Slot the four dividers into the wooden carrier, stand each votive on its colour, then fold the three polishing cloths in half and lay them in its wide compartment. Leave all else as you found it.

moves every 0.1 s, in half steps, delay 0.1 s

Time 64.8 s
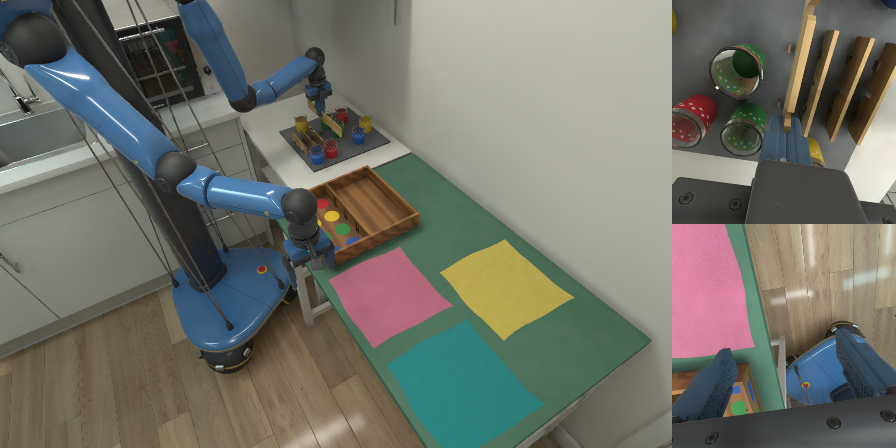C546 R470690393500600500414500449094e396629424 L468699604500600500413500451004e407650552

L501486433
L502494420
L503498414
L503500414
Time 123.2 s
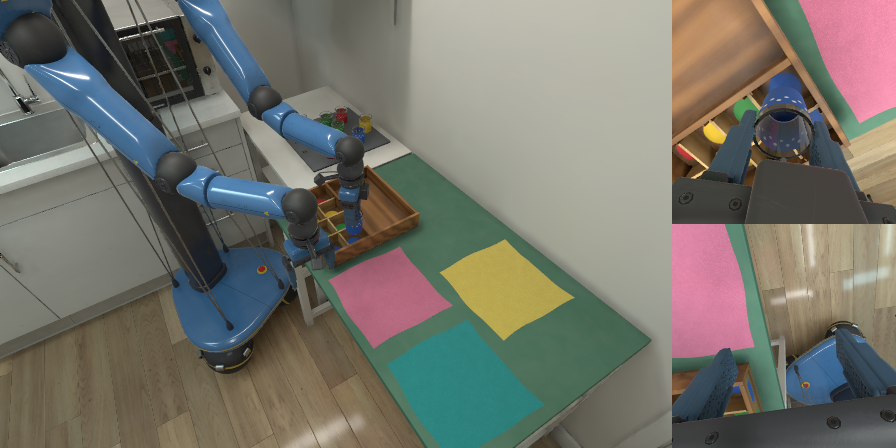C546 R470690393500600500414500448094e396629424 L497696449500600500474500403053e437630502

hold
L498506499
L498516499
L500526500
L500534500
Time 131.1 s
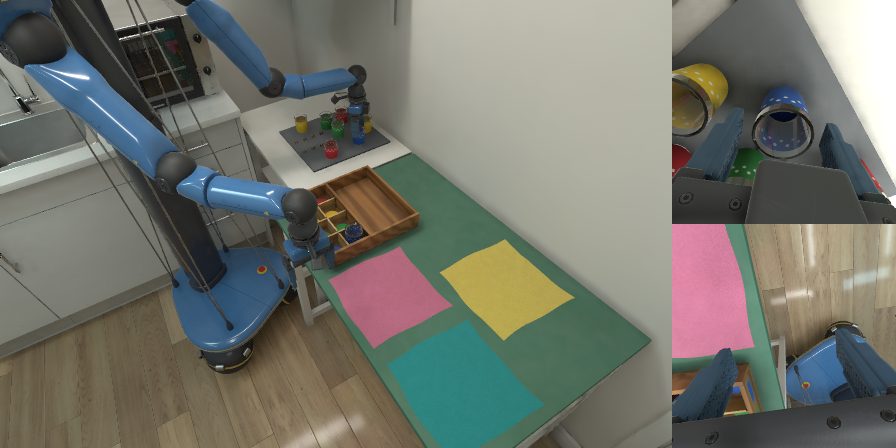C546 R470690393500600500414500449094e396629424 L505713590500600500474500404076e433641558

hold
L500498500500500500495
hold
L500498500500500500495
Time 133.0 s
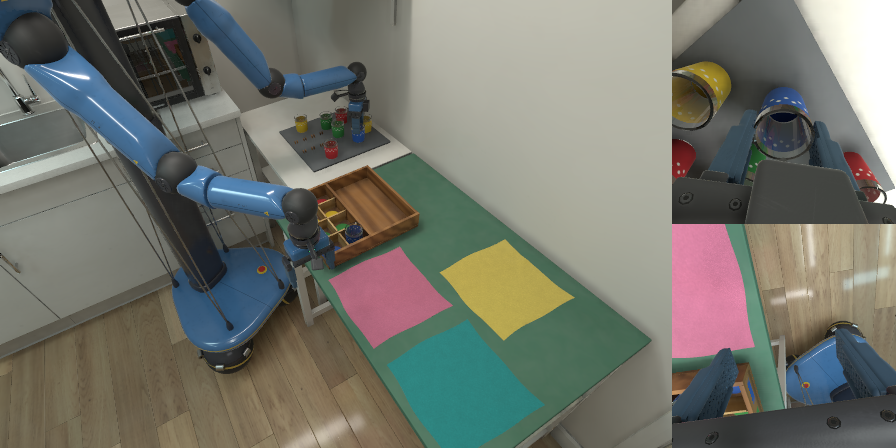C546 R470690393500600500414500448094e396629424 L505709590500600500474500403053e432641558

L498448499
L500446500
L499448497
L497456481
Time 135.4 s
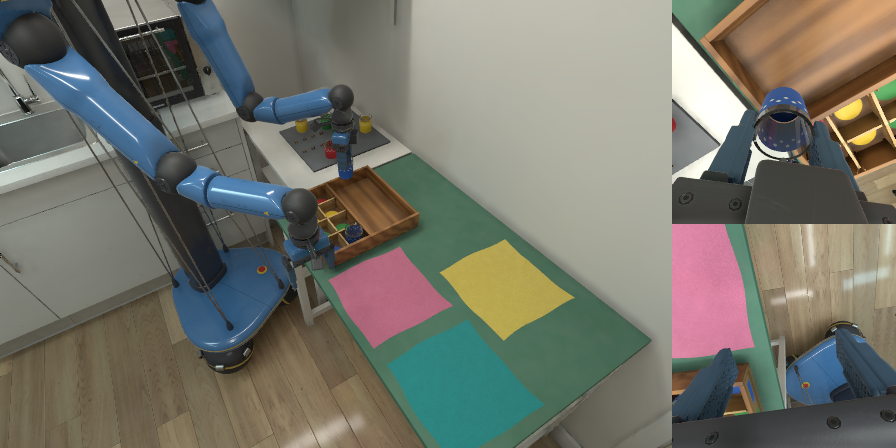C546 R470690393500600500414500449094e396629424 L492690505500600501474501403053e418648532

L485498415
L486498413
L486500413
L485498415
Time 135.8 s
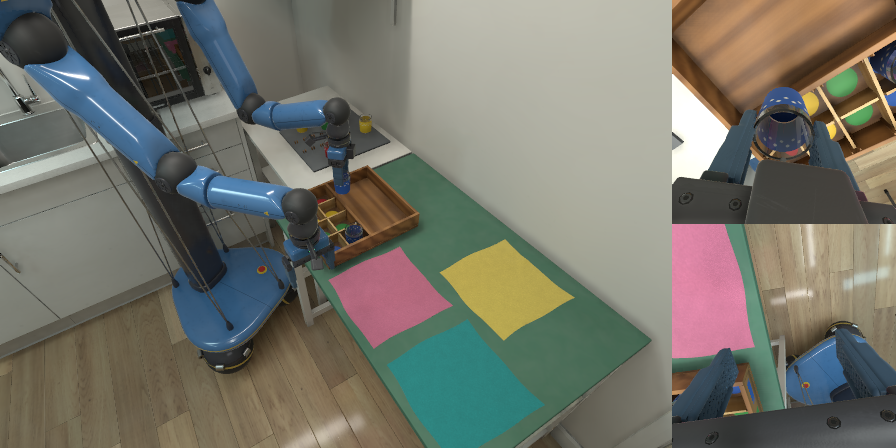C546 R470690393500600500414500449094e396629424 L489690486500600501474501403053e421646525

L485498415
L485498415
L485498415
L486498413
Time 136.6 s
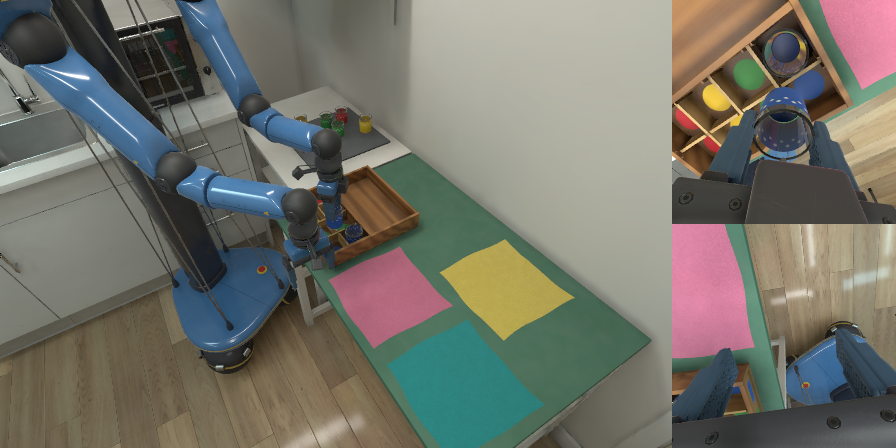C546 R470690393500600500414500449094e396629424 L483691450500600501474501403053e428637505

L494522469
L497530488
L499536497
L500538500
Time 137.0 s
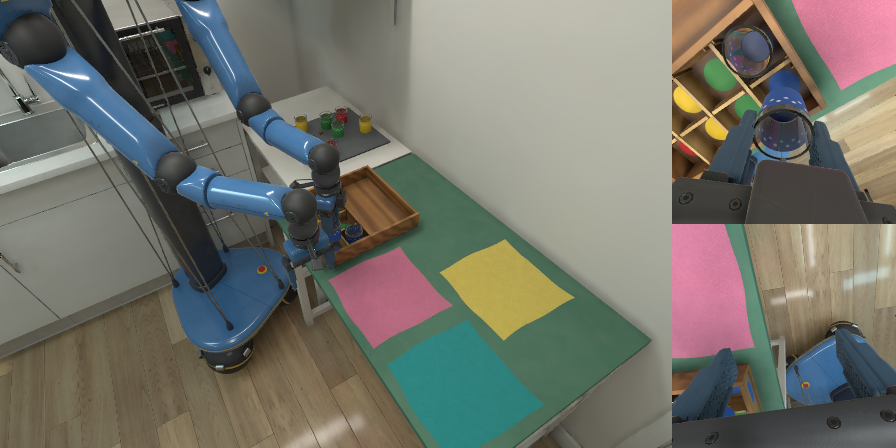C546 R470690393500600500414500449094e396629424 L482695440500600500474500404053e429634500

L500538500
L500538500
L499536502
L500528500
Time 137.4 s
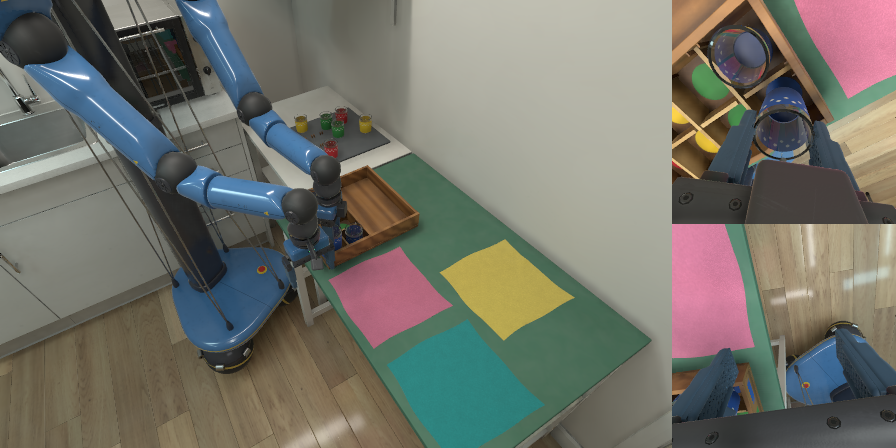C546 R470690393500600500414500448094e396629424 L482703440500600500474500404053e430633499

L500520500
L500516500
L499514502
L500510500
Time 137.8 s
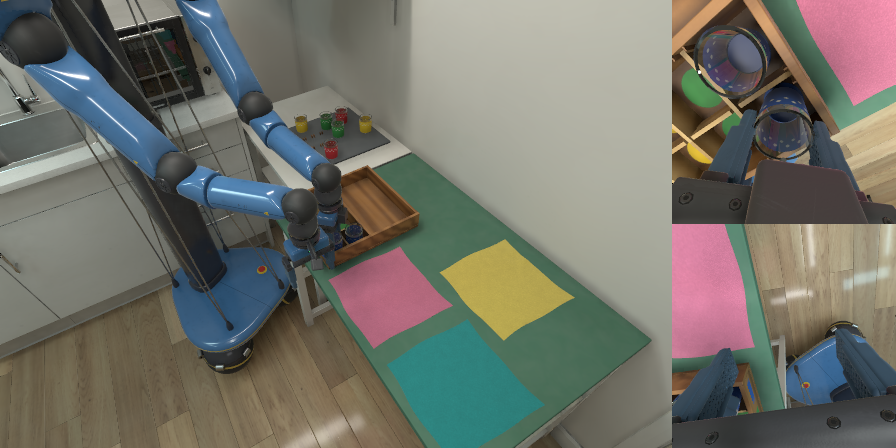C546 R470690393500600500414500449094e396629424 L482710440500600500474500404053e431632498

L500508500
L500504500
hold
hold
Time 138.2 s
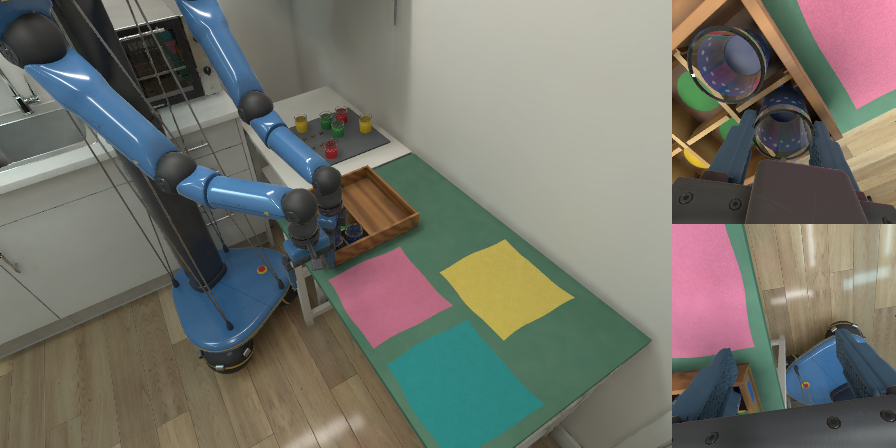C546 R470690393500600500414500449094e396629424 L482712440500600500474500404053e431631498

L499500502500500500515
hold
hold
hold
hold
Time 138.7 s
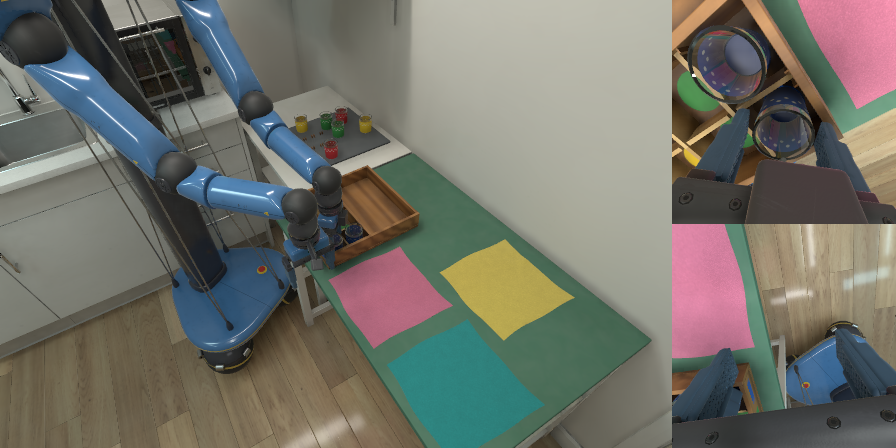C546 R470690393500600500414500449094e396629424 L482712440500600500474500404068e431632498

hold
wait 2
L500492500
L500480500
L498462499
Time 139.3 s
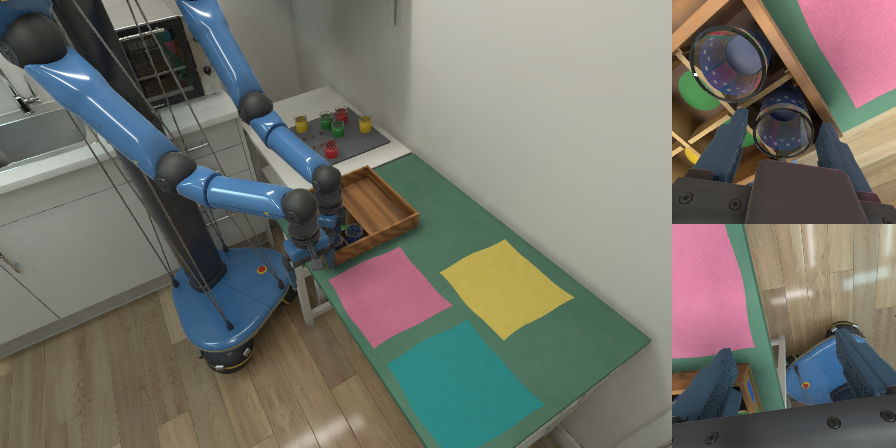C546 R470690393500600500414500449094e396629424 L482710440500600500474500404068e431632498

L498450504
L500452524
L501460548500500500508
L501478572
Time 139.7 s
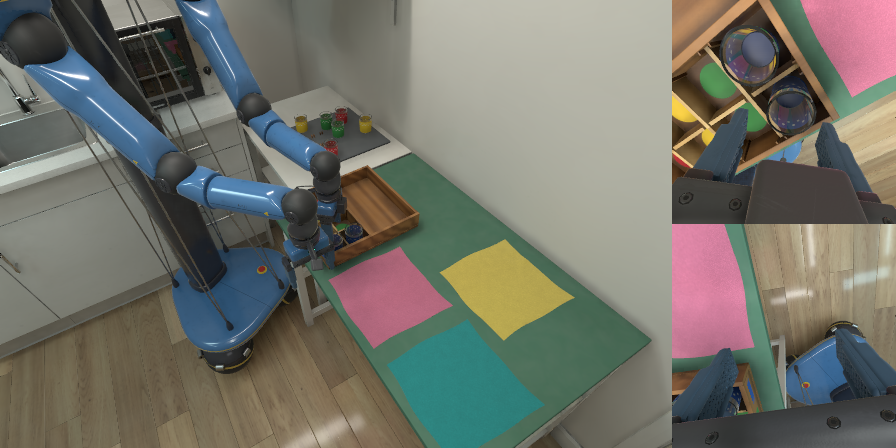C546 R470690393500600500414500449094e396629424 L482701443500600500474500403068e429635501

L502494590
L500502598
L502500599
L502500599
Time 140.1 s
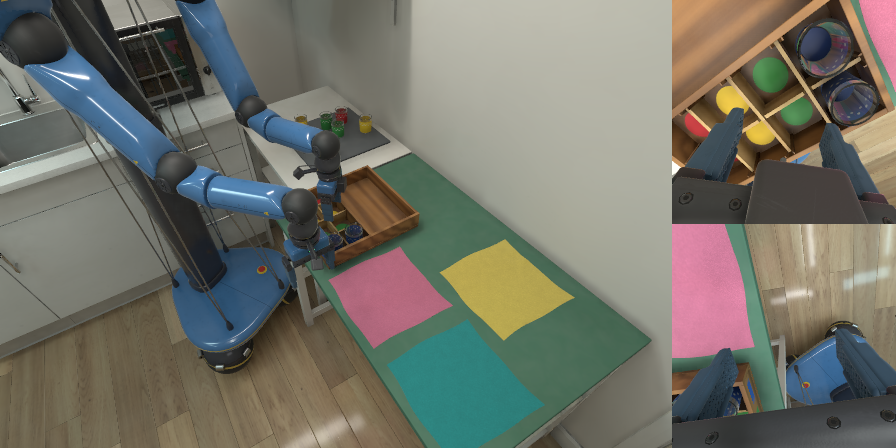C546 R470690393500600500414500448094e397629424 L482699463500600499474500404076e423643514

L500502598
L500502598
L503500597
L503500597
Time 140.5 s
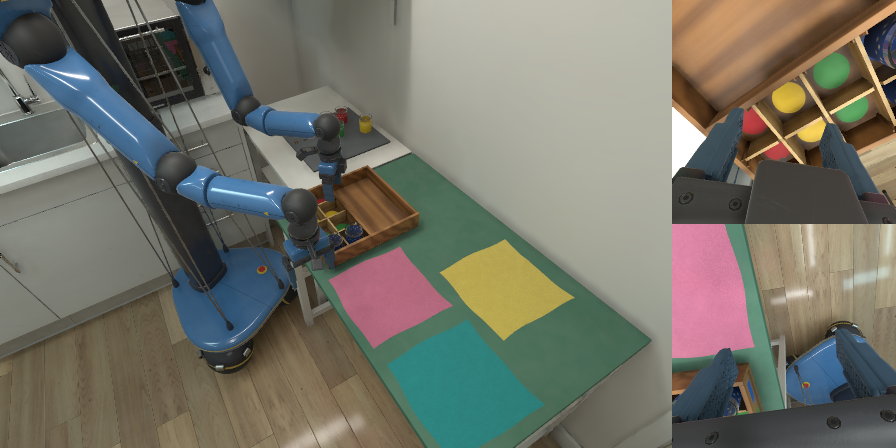C546 R470690393500600500414500449094e396629424 L482699485500600499474499404076e415648526

L502500599
L502500599
L501500597
L501500597
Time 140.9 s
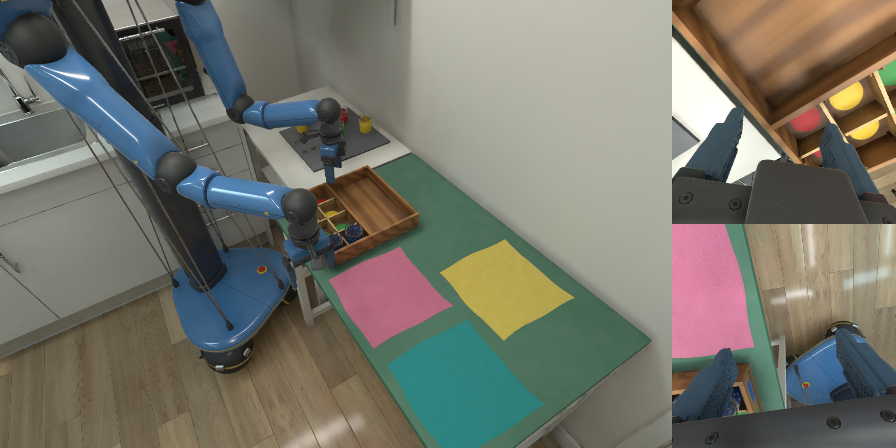C546 R470690393500600500414500449094e396629424 L483699507500600499474499404076e409650535

L502500599
L502500599
L503500597
L503498597
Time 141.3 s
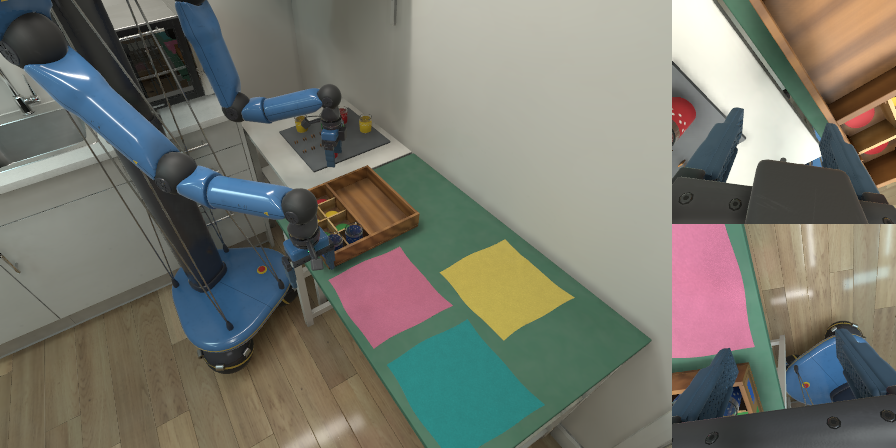C546 R470690393500600500414500449094e396629424 L483699528500600499474499404076e404651539

L503500597
L503500597
L503500597
L502500599
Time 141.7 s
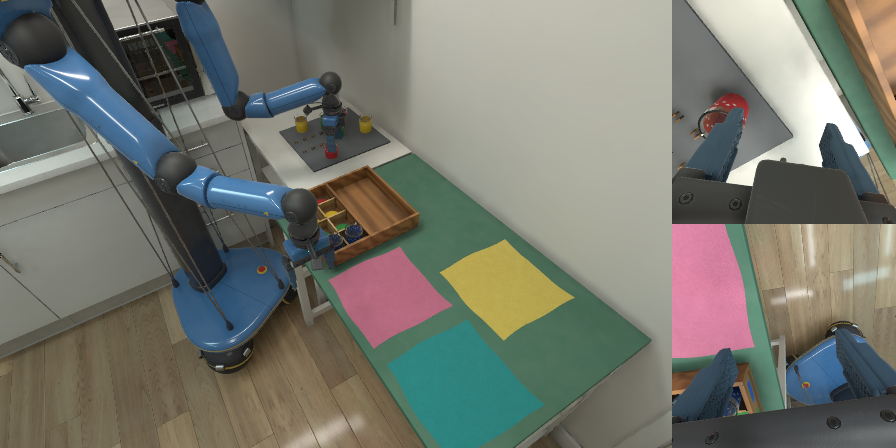C546 R470690393500600500414500449094e396629424 L483699550500600499474499404076e404651542

L504500600
L505498598
L505500598
L504500600
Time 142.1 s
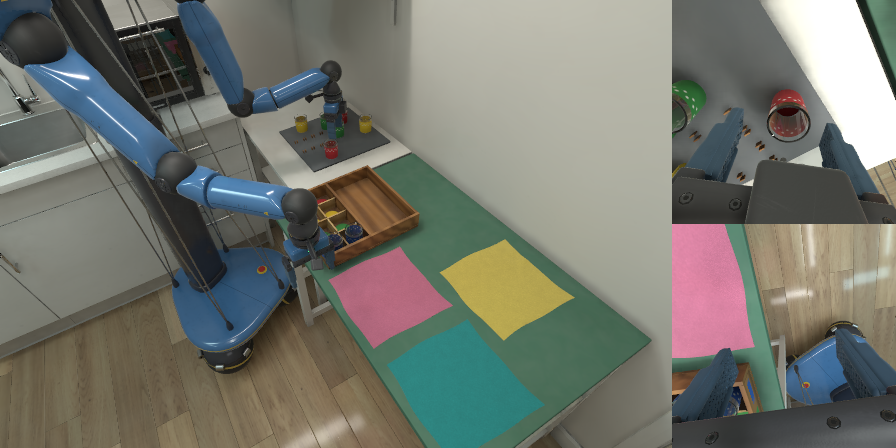C546 R470690393500600500414500449094e396629424 L483699569500600499474499404076e407650545

L504500600
L503498597
L504500591
L503506578
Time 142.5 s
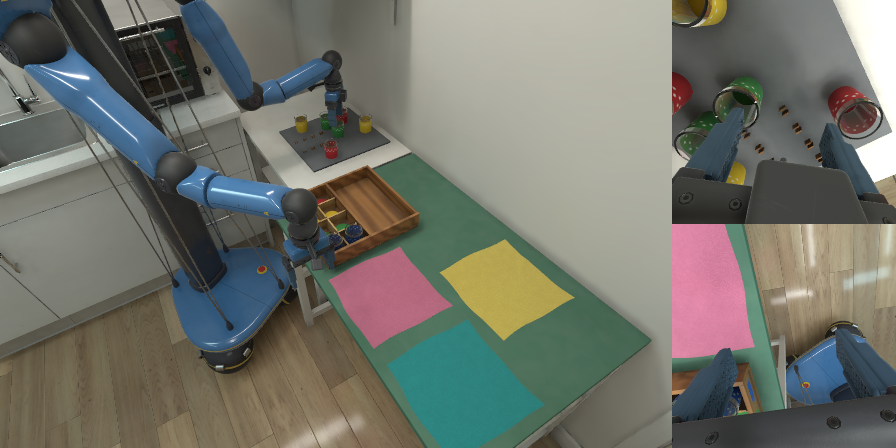C546 R470690393500600500414500449094e396629424 L484699593500600499474499404076e414648552

L502514560
L502526536
L502538516
L499542506
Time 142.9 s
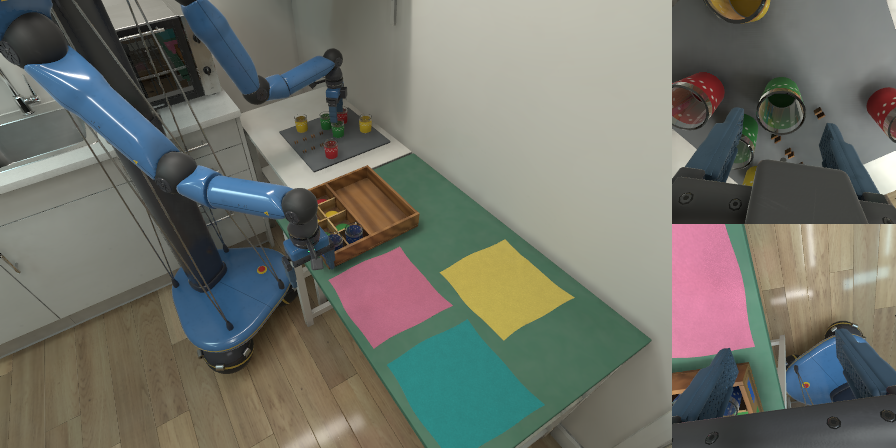C546 R470690393500600500414500449094e396629424 L484704604500600499474499404076e418646558

L499540502
L500532500
L500522500
L500510500
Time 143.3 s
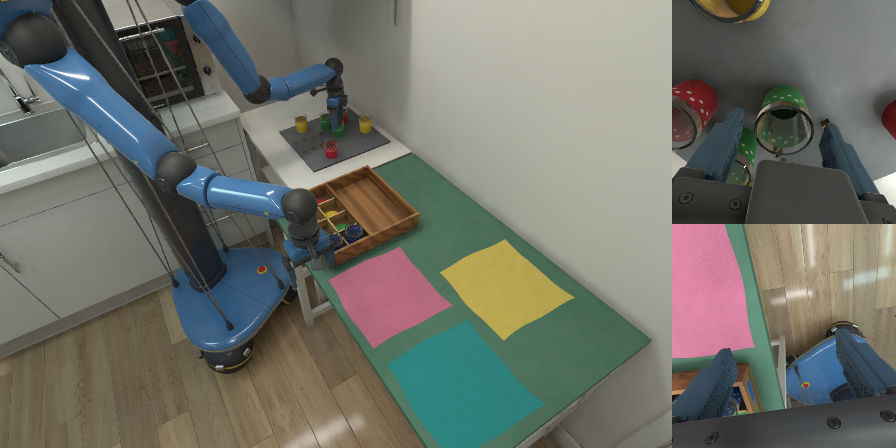C546 R470690393500600500414500449094e396629424 L484712605500600500474500404076e419646559

hold
hold
L498500499500500500495
hold
L500500500
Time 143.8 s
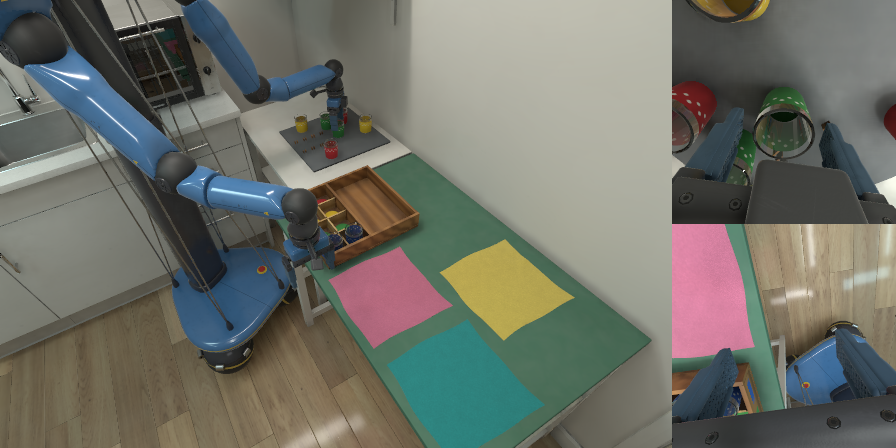C546 R470690393500600500414500449094e396629424 L484713605500600500474500404076e419646559

hold
L500498500500500500495
hold
L500500500500500500495
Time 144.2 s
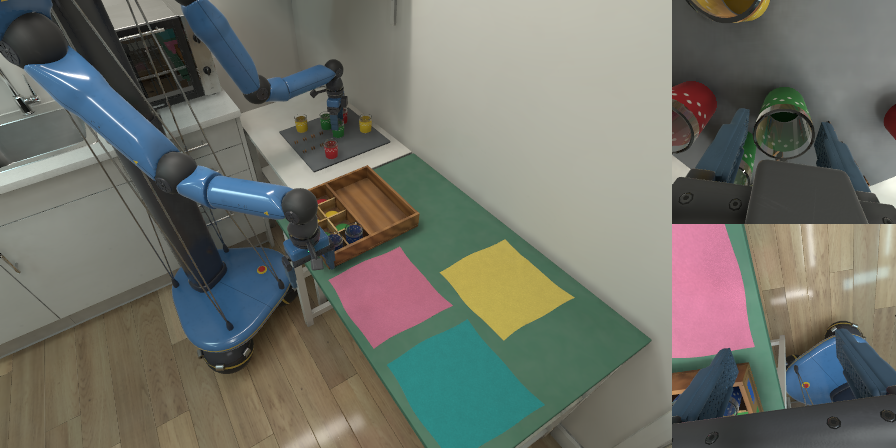C546 R470690393500600500414500449094e396629424 L484712605500600500474500404066e419646559

hold
L500500500501500498495
hold
L498498499500500500495
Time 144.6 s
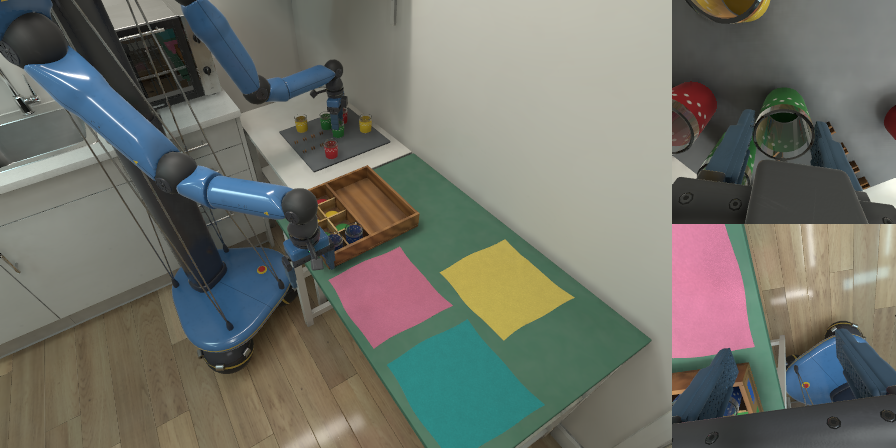C546 R470690393500600500414500449094e396629424 L484713605501600500474500404056e419646559

L500498500
hold
hold
L500498500500500500495
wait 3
L500492500
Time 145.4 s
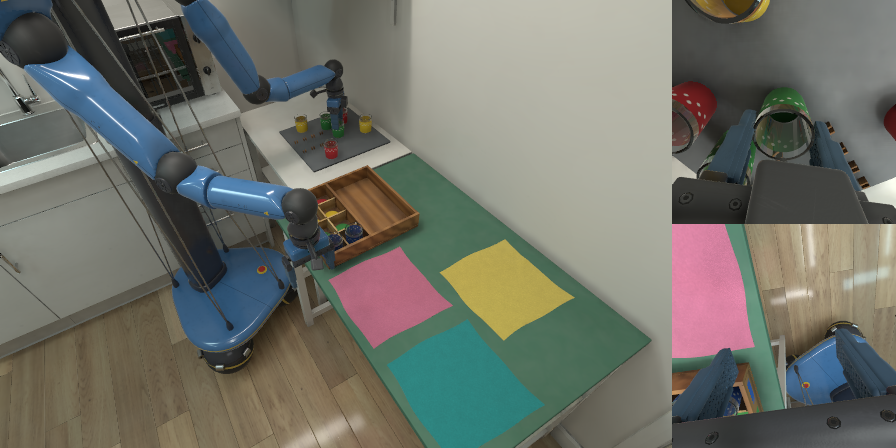C546 R470690393500600500414500449094e396629424 L484713605500600500474500404054e419646559

L500482500
L498468499
L498456499
L499450502
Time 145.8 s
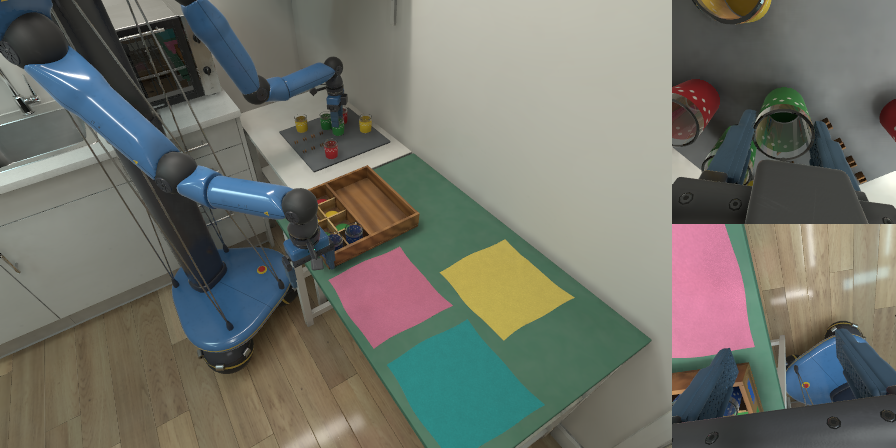C546 R470690393500600500414500449094e396629424 L484710605500600500474500404054e418646558

L499448502
L500448500
L499450497
L501456483
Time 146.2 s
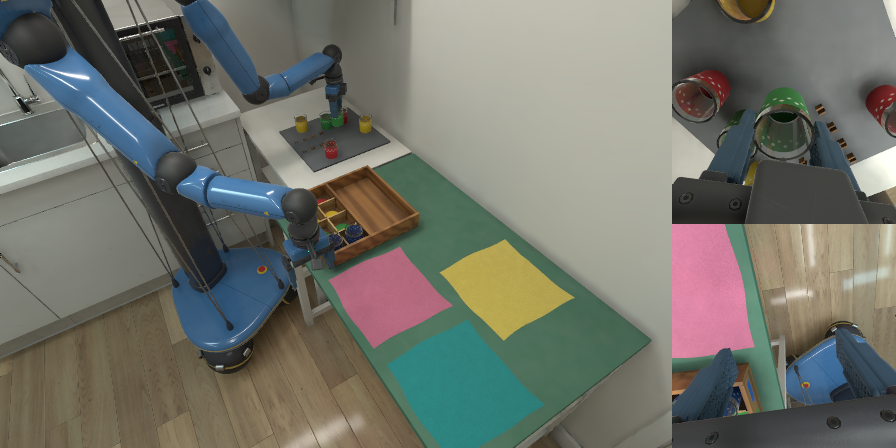C546 R470690393500600500414500449094e396629424 L484697605501600500474501404054e418646559

L501466463
L500482441
L501496424
L502500416
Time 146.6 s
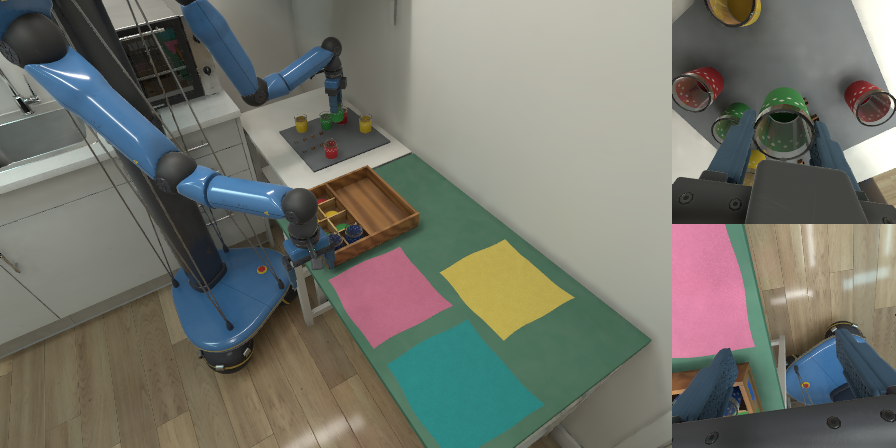C546 R470690393500600500414500449094e396629424 L484690597500600501474501403054e417647555

L501500413
L501500413
L501500413
L501500413
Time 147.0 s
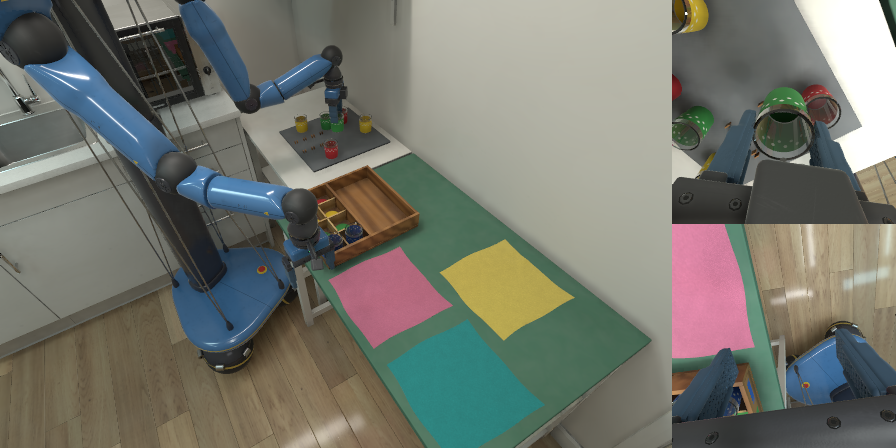C546 R470690393500600500414500449094e396629424 L485690578501600501474501403054e412649548

L501498413
L501498413
L503500414
L501500413
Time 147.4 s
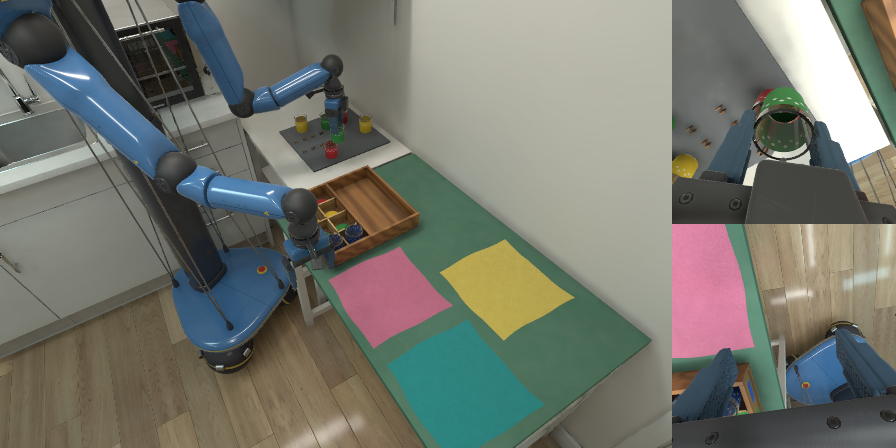C546 R470690393500600500414500448094e396629424 L485690559500600501474501403054e408650544

L501500413
L503498414
L503498414
L503500414
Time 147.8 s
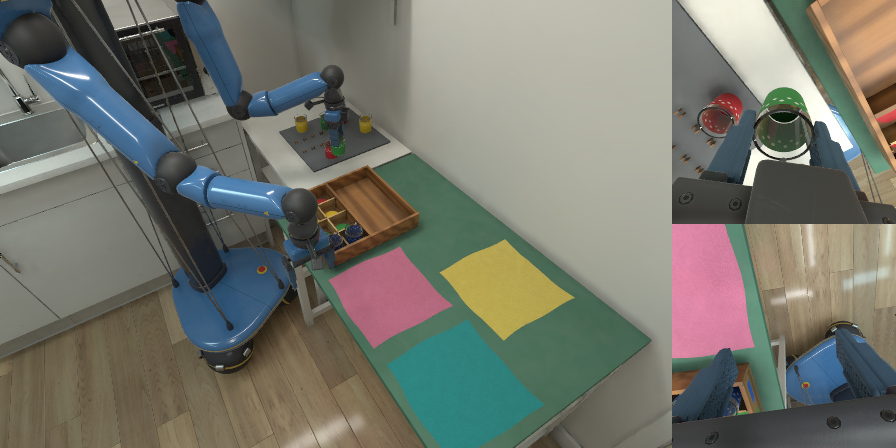C546 R470690393500600500414500448094e396629424 L486690539500600501474501403054e408650541

L501500413
L501498413
L503498414
L503498414
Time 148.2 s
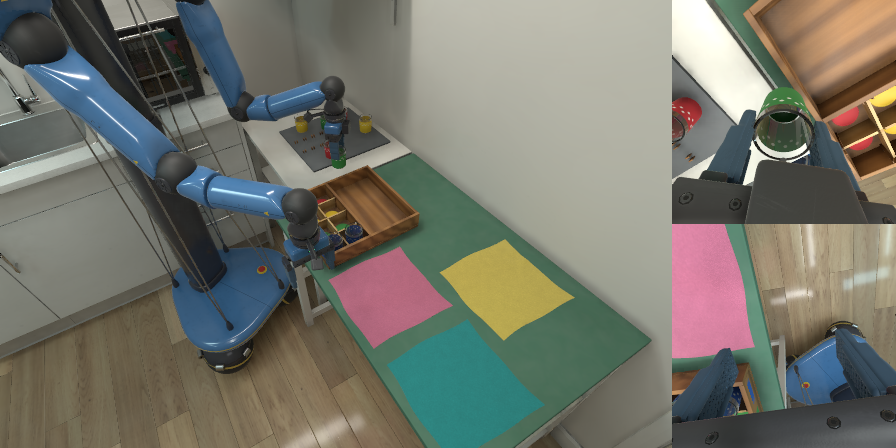C546 R470690393500600500414500449094e396629424 L486691520501600501474501403054e410650537

L501500413
L501498413
L501498413
L503498414
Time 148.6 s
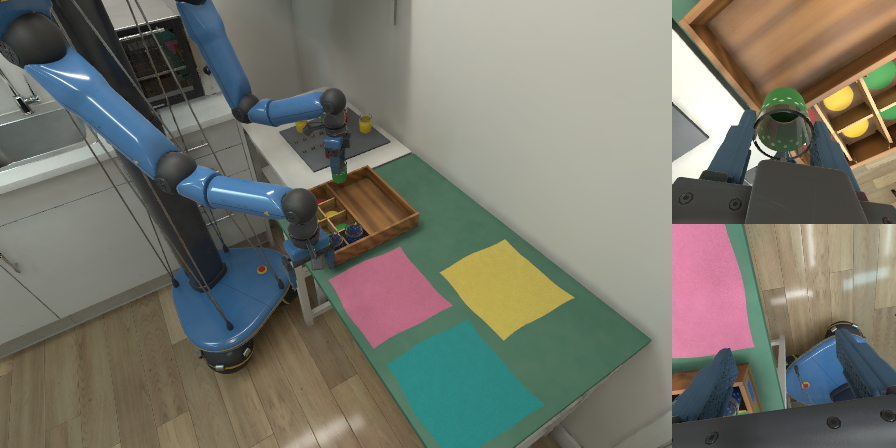C546 R470690393500600500414500449094e396629424 L487691501501600501474501403054e415649532

L503498414
L501498413
L500500415
L502500422
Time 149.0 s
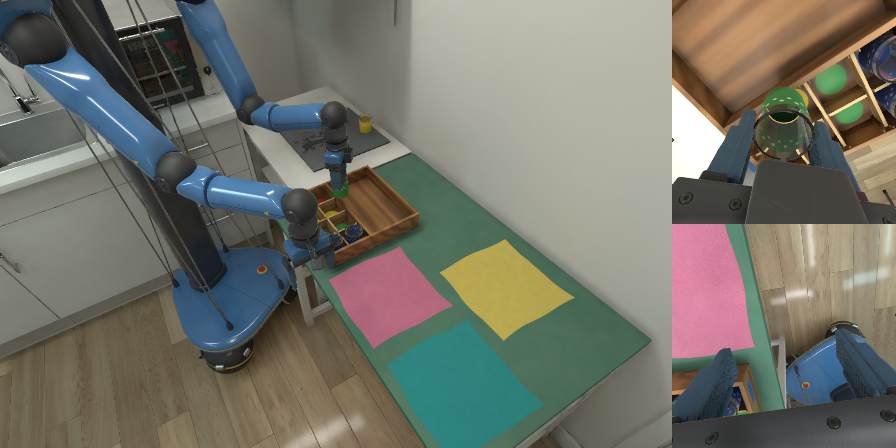C546 R470690393500600500414500449094e396629424 L487691484501600501474501403054e421646523

L502500431
L500510450
L499522471
L500532489
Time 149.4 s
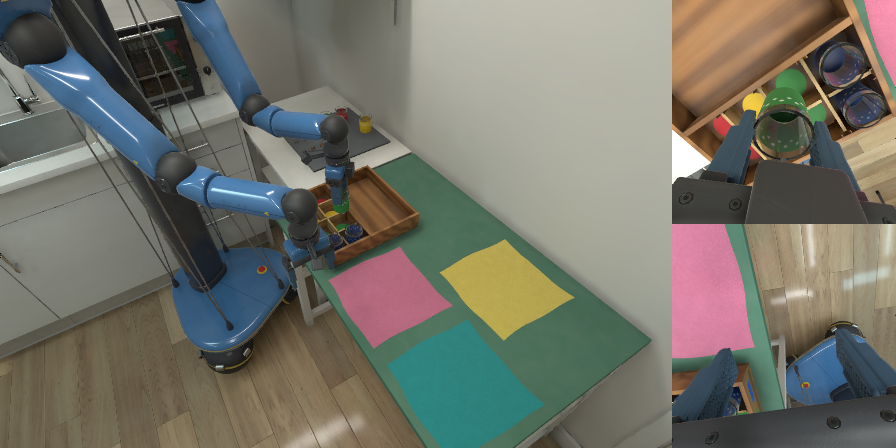C546 R470690393500600500414500449094e396629424 L488692466501600501474501404054e425642515

L501536498
L500538500
L500538500
L500536500
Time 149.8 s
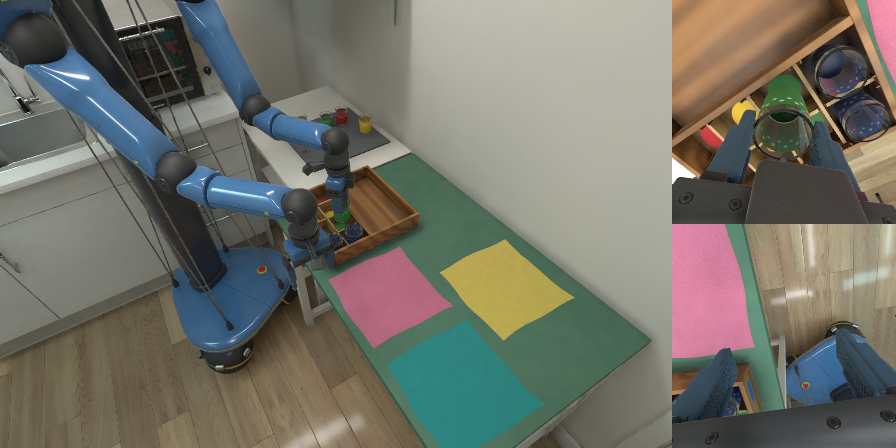C546 R470690393500600500414500448094e396629424 L488700465501600500474501404054e426642515

L499534502
L499530502
L497522501
L500514500
